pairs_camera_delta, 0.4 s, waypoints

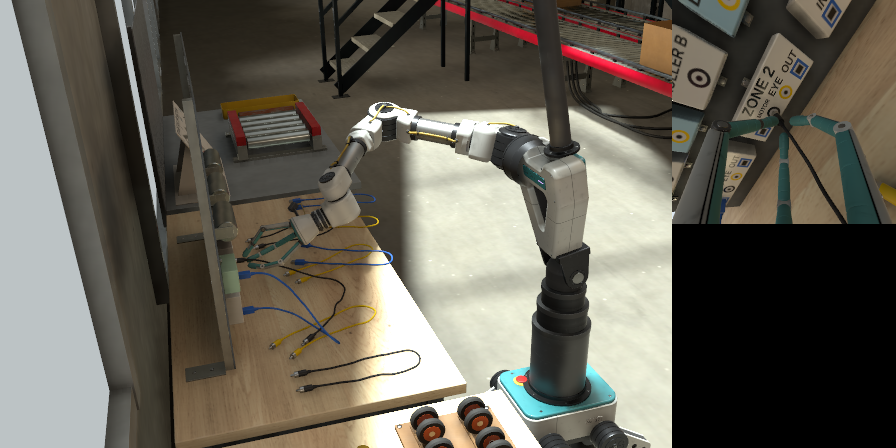R -234 95 1947, -87 49 -1, 43 77 47, 21, tips 0 -17 199, 14 9 200, -15 9 200. Base. Camera 986, -7 -90 -43

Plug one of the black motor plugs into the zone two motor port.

position x=+3 y=-1 z=+0 rotation rx=-0.3 ry=-0.6 rz=+1.8 grip=-1 thumb thumb_x=+0 thumb_y=+0 thumb_z=+0 index index_x=+1 index_y=+0 index_z=+0 middle middle_x=+0 middle_y=+0 middle_z=+0 | base forward=+0 left=+0 turn_left=+0.0
